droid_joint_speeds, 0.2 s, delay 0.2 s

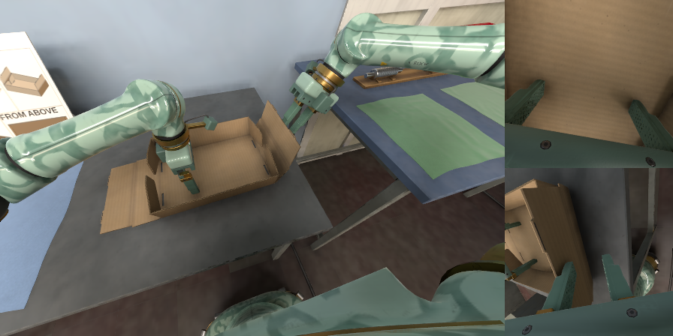R joints 127 60 -110 102 147 -77 52, 545 -222 94, -2 53 -85, 3 -85 -53, 35. L joints 96 22 -80 99 120 -120 28, 533 61 15, 0 0 -100, -100 -3 0, 110. Torso joints 139. Base. Head -17 54. Camera 233 -22 398, 56 -17 -81, -29 -96 0

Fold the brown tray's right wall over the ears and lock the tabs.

[-0.15, -0.14, 0.07, 0.07, -0.09, 0.29, 0.02, 0.35, 0.00, 0.00, 0.00, 0.00, 0.00, 0.00, 0.00, 0.00, 0.000, 0.000, 0.000, 0.00, 0.00, 0.00]
